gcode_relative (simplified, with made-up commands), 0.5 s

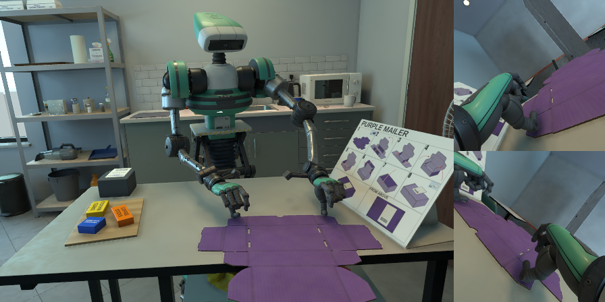R 651 -99 35, 64 17 -75, 72 19 67, 30, tips 16 16 107, 16 77 108, 6 44 74, -10 40 66, -21 39 60. L 734 141 43, 69 -18 -70, -68 17 -72, 33, tips 15 -13 110, 16 -79 108, 7 -43 74, -10 -40 66, -22 -39 60. Base. Camera 1439 -339 456, -94 24 -25, 26 97 -5

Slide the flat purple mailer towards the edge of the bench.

T1 G91 G1 X-0.2 Y0.3 Z-11.1 A0.1 B0.3 C0.0 S29.8
T2 G91 G1 X-0.2 Y-0.1 Z-10.8 A0.0 B0.0 C0.0 S25.1
T2 M100 (thumb) 0.4 -3.9 -0.4
T2 M100 (index) 1.0 3.4 -0.3
T2 M100 (middle) 0.0 0.0 -1.0
T2 M100 (ring) 0.5 0.0 -1.0
